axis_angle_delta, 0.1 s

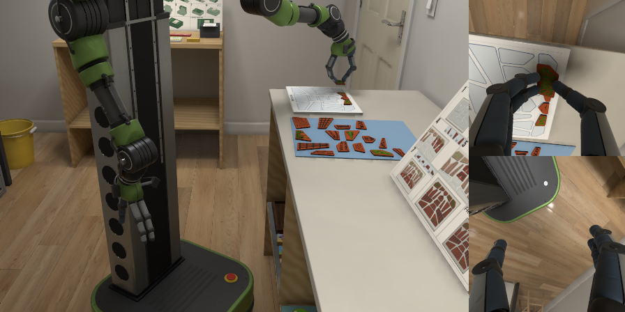R 58 -220 650, 12 -9 -99, 94 -32 14, 126, tips 0 -75 146, 12 74 147, -12 74 147. L 287 698 884, 0 0 -100, 84 54 0, 18, tips 0 17 144, 12 -19 146, -12 -18 146. Base. Camera 803 -940 1347, -46 77 -43, 86 52 1

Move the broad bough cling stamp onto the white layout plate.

right position: -0.1 0.2 0.1; rotation: -0.82 -0.58 0.01 0.2; index: 0.0 0.0 0.0; middle: 0.0 0.0 0.0
left position: -0.2 0.3 -0.2; rotation: -0.91 -0.41 -0.02 0.3; gripper: 0.4; thumb: 0.0 -0.9 -0.3; index: 0.0 0.7 -0.2; middle: 0.0 0.7 -0.2
base: -0.1 0.1 0.0
